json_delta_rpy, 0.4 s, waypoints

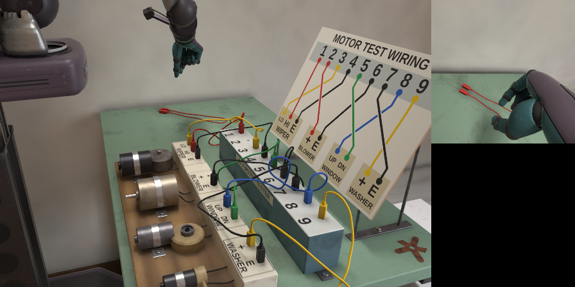R 427 203 184, -16 18 -97, 58 81 5, 8, tips 15 30 124, 15 64 125, 7 43 74, -10 40 66, -21 39 59. Base. Camera 148 -930 489, 30 85 -43, 94 -33 0

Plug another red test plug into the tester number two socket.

{"arm": {"position": {"x": -8.6, "y": 84.4, "z": -75.4}, "rotation": {"roll": 8.7, "pitch": 14.9, "yaw": -0.7}, "thumb": {"thumb_x": -0.1, "thumb_y": 0.2, "thumb_z": 0.0}, "index": {"index_x": 0.2, "index_y": 0.3, "index_z": -0.2}, "middle": {"middle_x": -0.1, "middle_y": 0.2, "middle_z": -0.4}, "ring": {"ring_x": 0.0, "ring_y": 0.0, "ring_z": 0.2}, "little": {"little_x": 0.4, "little_y": 0.0, "little_z": 0.0}}, "base": {"forward": 0.0, "left": -0.1, "turn_left": 0.0}}
